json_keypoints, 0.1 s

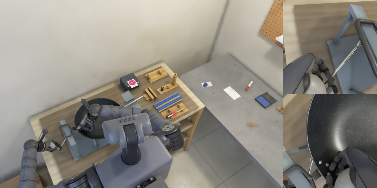R 518 122 178, -7 87 -48, 31 -44 -84, 4, tips 18 33 106, 18 61 107, 6 43 74, -10 40 66, -21 39 60. L 500 258 100, -45 -58 -67, -84 3 54, 0, tips 22 -41 105, 19 -54 107, 7 -45 63, -10 -43 56, -22 -41 51. Base. Camera -297 180 1478, 52 -33 -78, -51 -86 2
{"right": {"points": [526.6, 17.7, 236.3, 514.5, 127.7, 188.5, 521.9, 117.1, 168.1], "thumb": [17.6, 32.9, 106.3], "index": [18.3, 61.0, 107.4], "middle": [6.2, 43.3, 74.0], "ring": [-9.8, 40.2, 66.0], "little": [-20.8, 38.9, 59.5]}, "left": {"points": [555.0, 327.5, 180.7, 492.0, 257.8, 105.4, 508.8, 257.2, 94.6], "thumb": [22.3, -41.1, 105.0], "index": [19.0, -54.4, 106.6], "middle": [6.9, -44.9, 62.9], "ring": [-10.4, -43.0, 56.2], "little": [-21.9, -41.4, 51.3]}, "base": [0.0, 0.0, 0.000]}

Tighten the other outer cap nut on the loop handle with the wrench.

{"right": {"points": [526.4, 17.9, 236.4, 514.2, 128.0, 188.6, 521.8, 117.2, 168.1], "thumb": [17.8, 33.4, 106.6], "index": [18.2, 61.0, 107.4], "middle": [6.1, 43.4, 73.6], "ring": [-9.9, 40.3, 65.6], "little": [-20.5, 38.9, 59.5]}, "left": {"points": [541.8, 329.8, 185.6, 492.3, 257.2, 103.3, 510.8, 257.6, 94.4], "thumb": [23.6, -64.3, 88.9], "index": [27.2, -27.0, 78.4], "middle": [6.9, -44.9, 62.8], "ring": [-10.7, -42.4, 55.7], "little": [-21.2, -40.5, 52.1]}, "base": [-0.1, 0.0, 0.000]}
